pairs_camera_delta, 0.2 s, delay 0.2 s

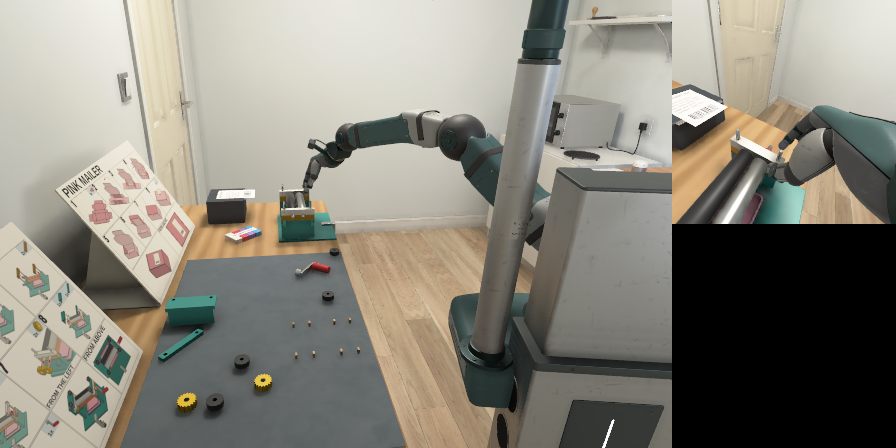R -92 -116 1347, -46 84 29, -18 -41 89, 15, tips 16 26 125, 15 68 125, 6 43 70. Base. Camera 527, 1 -92 -39

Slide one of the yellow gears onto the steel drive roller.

position x=+2 y=-55 z=-24 grip=-1 thumb thumb_x=-1 thumb_y=+1 thumb_z=+0 index index_x=+0 index_y=+0 index_z=+0 middle middle_x=+0 middle_y=+0 middle_z=+3 | base forward=+0 left=+0 turn_left=+0.0
